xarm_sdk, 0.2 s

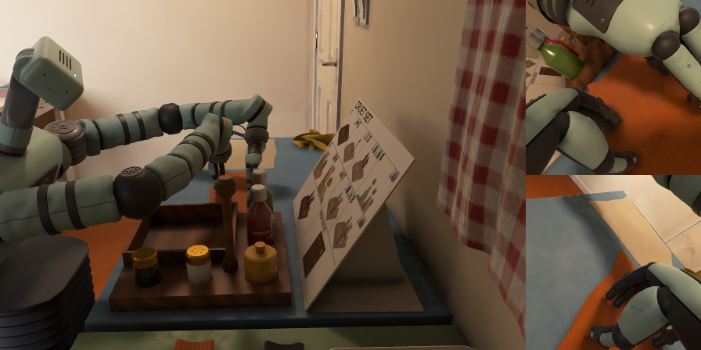R 573 179 19, 0 0 -100, 0 100 0, 35, tips 13 16 104, 18 63 105, 3 63 105. L 665 178 19, 0 0 -100, 1 100 0, 36, tips 13 -15 104, 18 -63 105, 3 -64 105. Base. Camera 693 -913 482, 0 93 -37, 100 -1 -2
right.set_servo_cartesian([573.1, 179.0, 19.0, -180.0, 0.2, 179.8])
right.set_gripper_position(369)
right.move_thumb(12.9, 15.7, 104.1)
right.move_index(18.0, 63.4, 105.1)
right.move_middle(3.4, 63.2, 105.0)
left.set_servo_cartesian([664.6, 177.9, 19.0, -179.9, 0.1, 179.7])
left.set_gripper_position(375)
left.move_thumb(12.7, -15.3, 104.2)
left.move_index(17.9, -63.4, 105.2)
left.move_middle(3.3, -63.6, 105.2)
base.move(0.0, 0.0, 0.0)

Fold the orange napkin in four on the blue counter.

right.set_servo_cartesian([573.8, 179.4, 13.1, -180.0, 0.1, 179.8])
right.move_thumb(13.0, 15.4, 104.1)
right.move_middle(3.4, 63.3, 104.9)
left.set_servo_cartesian([665.3, 178.1, 13.1, -179.9, 0.0, 179.7])
left.set_gripper_position(378)
left.move_thumb(12.8, -15.0, 104.2)
left.move_index(17.8, -63.5, 105.2)
left.move_middle(3.3, -63.4, 105.1)
base.move(0.2, 0.0, 0.0)
